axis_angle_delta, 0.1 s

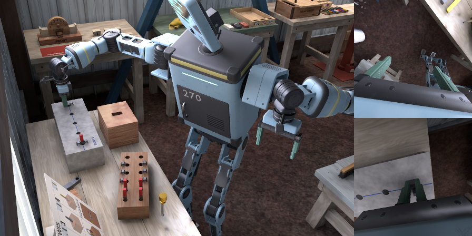R 316 -680 127, 0 0 -100, -50 -87 0, 13. L 290 405 362, 0 0 -100, 0 -100 0, 110. Base. Camera 1240 649 1095, -68 -47 -56, -58 81 3

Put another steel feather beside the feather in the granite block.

right position: 0.1 -0.1 -0.5; gripper: 3.4
left position: 0.0 0.0 0.0
base: 0.0 0.0 0.0
